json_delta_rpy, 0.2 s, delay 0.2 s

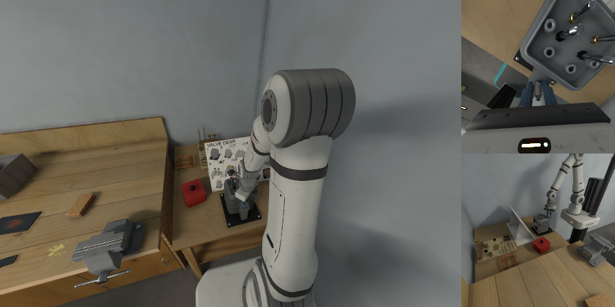R 384 -19 155, 0 0 -100, 68 -74 0, 20. Base. Camera 8 132 785, 75 -16 -64, -21 -98 0

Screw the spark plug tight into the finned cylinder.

{"arm": {"position": {"x": 0.4, "y": -0.4, "z": -0.1}, "rotation": {"roll": 0.1, "pitch": 0.2, "yaw": -23.1}, "grip": 0.00}}
